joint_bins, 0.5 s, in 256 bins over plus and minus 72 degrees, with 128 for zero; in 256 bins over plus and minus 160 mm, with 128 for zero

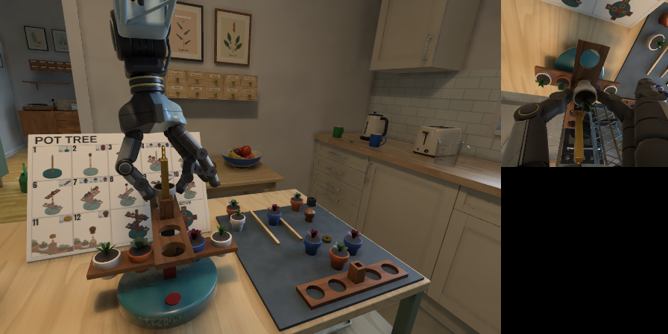R joints -46 59 -52 76 42 80 86, 754 238 208, -21 -4 -98, -7 -100 6, 39, tips 0 -31 176, 30 102 174, 0 31 178, -30 95 176. Torso joints 616. Camera 285 389 399, 75 -59 -29, -60 -80 5

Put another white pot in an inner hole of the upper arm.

129 130 130 129 129 125 128 40 128 126 128 128 130 127 128 131 128 128 131 126 128
